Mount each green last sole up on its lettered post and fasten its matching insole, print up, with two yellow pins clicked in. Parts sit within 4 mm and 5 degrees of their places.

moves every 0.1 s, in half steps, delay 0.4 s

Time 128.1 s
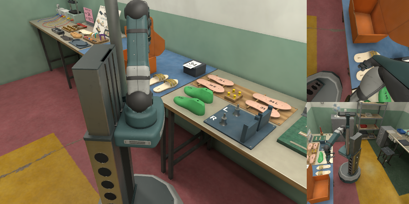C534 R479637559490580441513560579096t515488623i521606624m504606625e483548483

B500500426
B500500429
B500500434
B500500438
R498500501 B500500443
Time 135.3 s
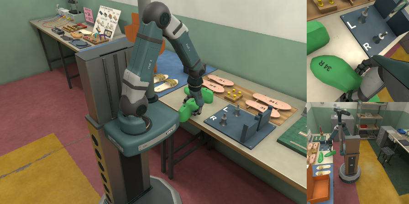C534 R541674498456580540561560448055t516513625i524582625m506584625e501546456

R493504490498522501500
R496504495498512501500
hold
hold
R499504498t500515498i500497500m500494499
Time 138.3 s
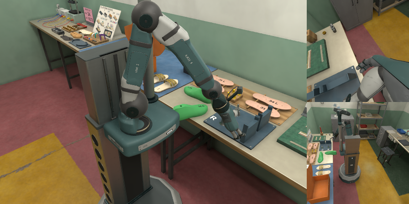C534 R589656438565555553504567426081t515498625i524594626m506595625e495542436

R491550422492520455500
R469562428491520453500
R452570432490520452500
R442572439490520452500
R445564451491516458500
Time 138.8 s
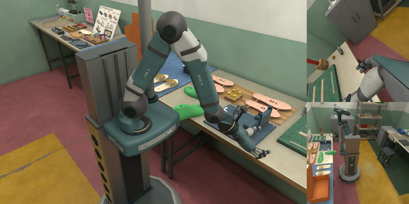C534 R603660415588529537513560421081t515498625i524594626m506595625e515550428

R452554461490514465500
R466538472492510475500
R478526482497506484500
R488512490498504492500
hold
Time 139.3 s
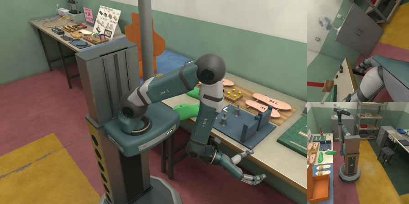C534 R592675398598494521521545413081t515498625i524594626m506595625e544580411

hold
R498502501
hold
R500500500
B496500500
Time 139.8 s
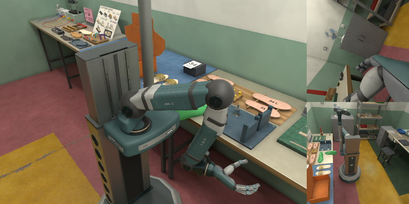C534 R587680394597482516522538410081t515498625i524594626m506595625e549595404

B490500500
B482500500
B474500500
B467500500
B461500500
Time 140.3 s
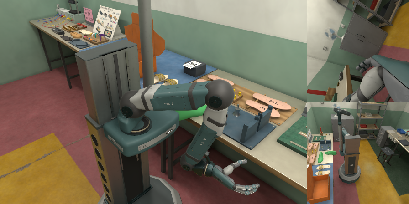C534 R587681394597482516522539410081t515498625i524594626m506595625e549596405

B455500499
B448500499
B443500499
B439500500
B436500500
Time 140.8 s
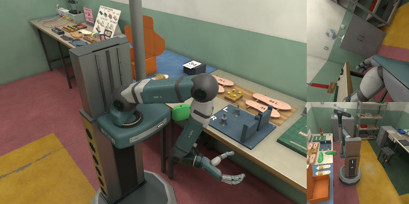C534 R576681407597482516522539410081t515498625i524594626m506595625e539596416

B432500500
B430500499
B428500499
B427500500
B428500500
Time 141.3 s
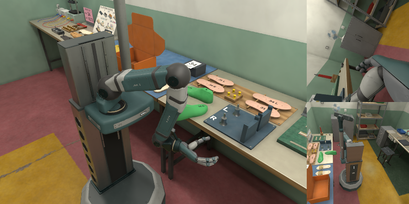C534 R557681429597482516522539410081t515498625i524594626m506595625e519596439

B428500500
B429500499
B432500499
B436500499
B440500500
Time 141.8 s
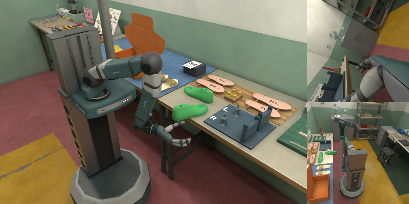C534 R530681461597482516522539410081t515498625i524594626m506595625e494596469

B444500500
B449500500
B455500500
B461500500
B468500500
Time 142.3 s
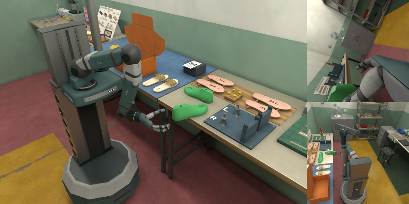C534 R507681487597482515522539410081t515498625i524594626m506595625e471596496

B475500500
B482500500
B490500500
hold
hold
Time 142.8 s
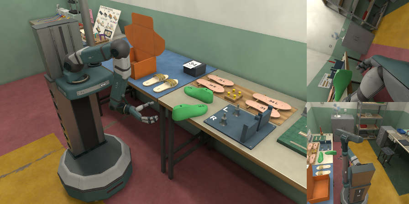C534 R493680504597482515522538410081t515498625i524594626m506595625e456596513

hold
hold
R508502494498500496500
R517506485497502493500
R530512474496502487500
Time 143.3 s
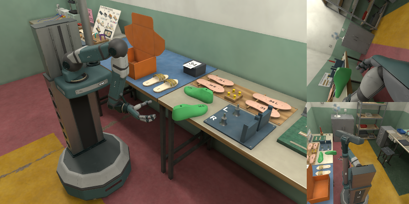C534 R491681506597482515521539410081t515498625i524594626m506595625e453596517

R543516466492502479500
R560522460490502474500
R573524458489500468500
R583524464488498466500
R586522471487498469500
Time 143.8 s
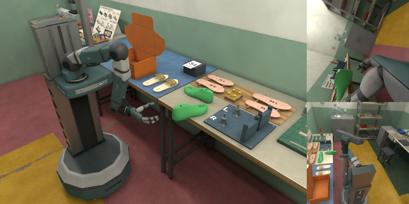C534 R496682502596475515523534409081t515498625i524594626m506595625e454600516

R581514483490496474500
R573506494493494481500
R558498501496494487500
R544494503498496492500
R526492503
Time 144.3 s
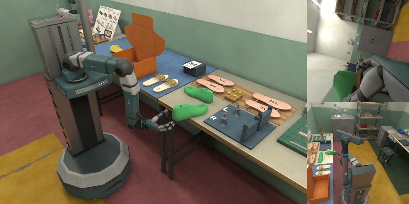C534 R516687494584450520532515406081t515498625i524594626m506595625e457621514

R514492502500498500500
hold
R503498501
hold
hold
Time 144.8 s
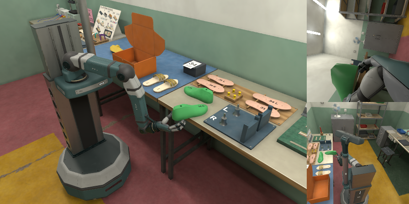C534 R528686494578443525536509407081t515498625i524594626m506595625e459630517

R505496502
R513490505501498497500
R521482507502496495500
R526480507500496496500t500503500i500496500m500496500
R523480507501496497500
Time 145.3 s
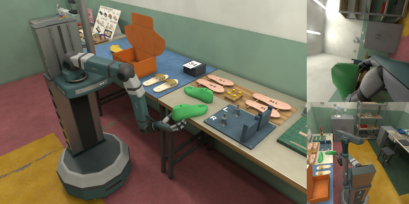C534 R529685494578443525537509407081t515498625i524594626m506595625e459629518

R516486506t500503500i500496500m500495500
R509494505t500503500i500496500m500495500
Rt500503500i500496500m500495500
Rt500503500i500495500m500495500
Rt500503500i500495500m501500500
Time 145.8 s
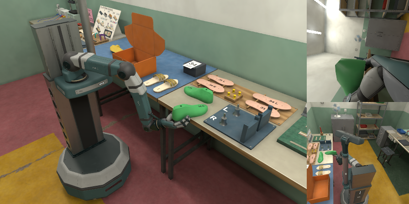C534 R534681496575440527540509409075t515501625i524591626m506591625e460628519

Rt500503500i500495500m500501500
Rt500503500i500495500
Rt500503500i500495500
Rt500503500i500501500
Rt500503500i500501500
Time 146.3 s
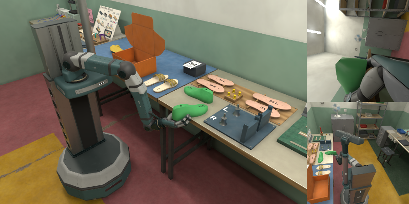C534 R535680497576441528540509409066t515505625i524584625m507588625e460627520

Rt500499500i500499500m500499500
Rt501515499i499491499m500492499
Rt502530495i498483498m500484498
Rt503541490i498478496m500480496
R500498500
R499494498t503542488i498475495m499479495
R499486498
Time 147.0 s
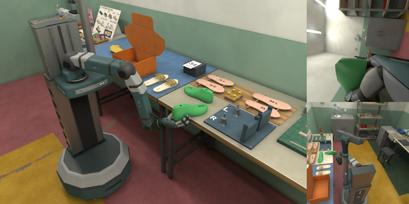C534 R535680497576441528540509409060t515509625i524581625m506587625e460627520

R499474498
R498462501498500501500
R499448503495502503500
R499436507488506503500
R498428514478510506500
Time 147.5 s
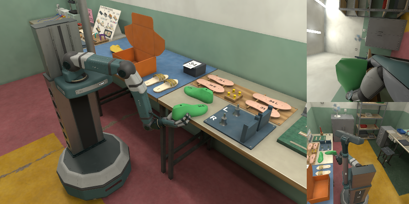C534 R535679496576441527540509409056t514512624i524580625m506585625e460626520

R498424523468512511500t507542489i498477495
R500422531458516518500
R500422538451520522500
R502432541444520523500
R502442541441520524500t507542488
